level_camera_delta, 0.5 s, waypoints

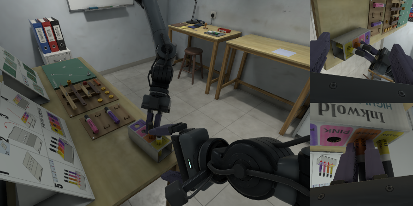R -16 448 456, -19 74 -64, 96 -1 -29, 17. L 14 327 262, -57 59 57, -25 -79 56, 94. Base. Camera 1332, -1 58 81, 100 1 0

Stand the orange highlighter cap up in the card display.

R499501500501500500513 L500500500 B500500500
